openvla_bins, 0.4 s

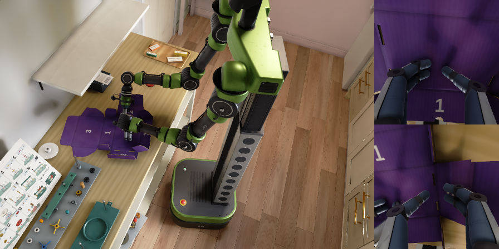R -363 -70 1904, -15 58 80, 5 -80 60, 27, tips 0 -22 145, 12 22 146, -12 22 147. L -334 60 1853, -11 59 80, 5 -80 60, 21, tips 0 19 144, 12 -19 145, -12 -20 145. Base. Camera 2434, 9 -59 -80

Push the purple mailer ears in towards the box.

75 124 123 128 123 131 56 128 128 128 128 128 128 128 128 128 128 128 128 128 128 128 56 128 128 128 128 128 128 128 128 128 128 128 128
